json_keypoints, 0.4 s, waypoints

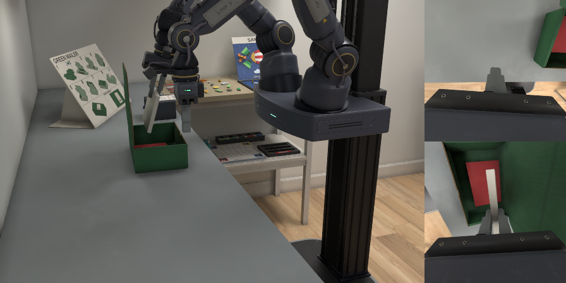R 540 -31 196, 29 -2 -96, 95 -6 29, 11. L 515 274 177, 0 1 -100, -11 -99 -1, 0. Base. Camera 776 1383 530, -27 -91 -33, -96 29 -2
{"right": {"points": [505.3, -29.0, 311.2, 525.2, -30.3, 191.8, 555.2, -32.2, 201.0]}, "left": {"points": [514.2, 273.6, 297.0, 513.5, 264.5, 176.9, 515.8, 284.4, 177.1]}, "base": [0.0, 0.0, 0.000]}

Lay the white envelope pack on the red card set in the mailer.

{"right": {"points": [505.4, -28.8, 311.4, 525.8, -29.9, 192.2, 554.0, -31.8, 200.7]}, "left": {"points": [520.5, 210.1, 297.6, 519.4, 199.2, 177.6, 521.0, 220.8, 177.6]}}
